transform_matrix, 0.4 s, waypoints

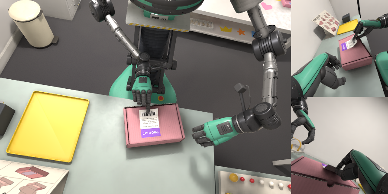R 422 -15 862, 81 16 -56, 58 -10 81, 0, tips 16 40 124, 17 50 125, 6 46 62, -10 43 56, -22 42 51. L 491 189 894, -16 -7 -99, -41 91 0, 34, tips 15 -22 124, 21 -71 125, 4 -71 125, -12 -72 122, -28 -74 109. Base. Camera 680 -75 1524, -43 7 -90, -6 99 10
right matrix: -0.072 0.578 0.813 0.422 0.983 -0.098 0.157 -0.015 0.171 0.810 -0.561 0.862; gripper: 0.000; thumb: 0.016 0.040 0.124; index: 0.017 0.050 0.125; middle: 0.006 0.046 0.062; ring: -0.010 0.043 0.056; little: -0.022 0.042 0.051
left matrix: -0.899 -0.411 -0.155 0.491 -0.404 0.912 -0.071 0.189 0.171 -0.001 -0.985 0.894; gripper: 0.034; thumb: 0.015 -0.022 0.124; index: 0.021 -0.071 0.125; middle: 0.004 -0.071 0.125; ring: -0.012 -0.072 0.122; little: -0.028 -0.074 0.109
base: 0.000 0.000 0.000

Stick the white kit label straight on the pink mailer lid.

right matrix: -0.072 0.578 0.813 0.422 0.983 -0.098 0.156 -0.015 0.170 0.810 -0.561 0.862; thumb: 0.019 0.050 0.121; index: 0.019 0.039 0.121; ring: -0.010 0.043 0.055; little: -0.021 0.041 0.051
left matrix: -0.909 -0.399 -0.120 0.493 -0.396 0.917 -0.047 0.156 0.129 0.005 -0.992 0.890; gripper: 0.035; ring: -0.012 -0.073 0.122; little: -0.027 -0.074 0.109
